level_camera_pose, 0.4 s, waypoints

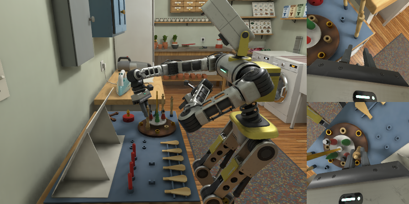R -33 446 1004, 31 94 -16, -49 1 -87, 16. L 175 465 1155, -45 74 49, 74 0 68, 33. Base. Camera 562, 0 35 94, 100 0 0
R492612501531594484451501413016 L544616539455574549574500568033 B500500500

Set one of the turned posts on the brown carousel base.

R492612501530594483451500413029 L544616539455575549574500568033
